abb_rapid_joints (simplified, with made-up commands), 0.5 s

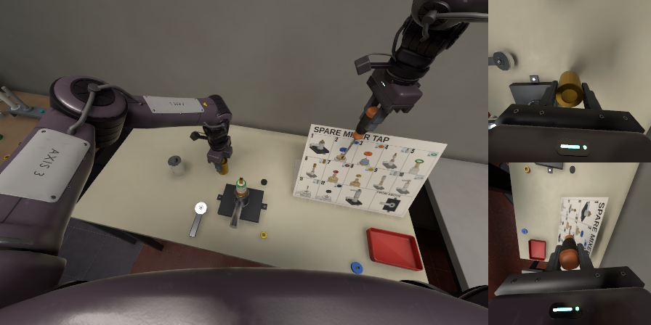R joints 145 42 -145 97 -73 35 -141, 501 -323 382, 0 0 -100, 100 2 0, 29. L joints 90 8 -127 63 -57 16 40, 564 87 89, -1 0 -100, 94 -33 -1, 46. Torso joints 850. Base. Head 0 55. Camera 130 -1 730, 57 0 -82, 0 -100 0
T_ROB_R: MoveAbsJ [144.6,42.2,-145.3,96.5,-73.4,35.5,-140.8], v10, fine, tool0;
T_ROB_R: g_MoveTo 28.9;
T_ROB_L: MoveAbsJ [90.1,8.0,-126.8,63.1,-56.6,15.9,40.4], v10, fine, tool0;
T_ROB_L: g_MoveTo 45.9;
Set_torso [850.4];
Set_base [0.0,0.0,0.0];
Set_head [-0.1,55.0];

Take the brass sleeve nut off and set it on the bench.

T_ROB_R: MoveAbsJ [144.1,42.4,-145.1,96.7,-73.1,35.0,-140.6], v10, fine, tool0;
T_ROB_R: g_MoveTo 0.0;
T_ROB_L: MoveAbsJ [81.9,5.5,-125.9,53.3,-54.9,13.9,22.4], v100, fine, tool0;
T_ROB_L: g_MoveTo 35.8;
Set_torso [855.0];
Set_base [0.1,0.0,0.0];
